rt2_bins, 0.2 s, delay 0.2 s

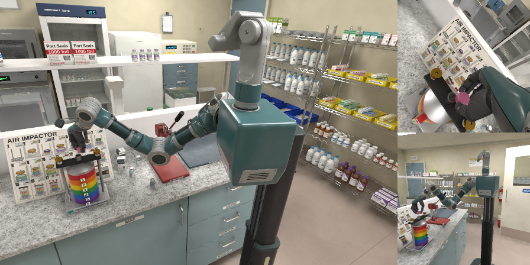R 636 -302 274, 0 1 -100, 70 -72 -1, 23, tips 15 28 124, 21 65 126, 4 68 125, -12 60 122, -28 62 110. Base. Camera 302 597 789, -17 -88 -45, -99 16 5

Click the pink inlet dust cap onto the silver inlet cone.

0 130 131 127 128 128 128 233 128 128 128 128 128 128 128 128 128 128 128 128 128 128 128 128 128 128
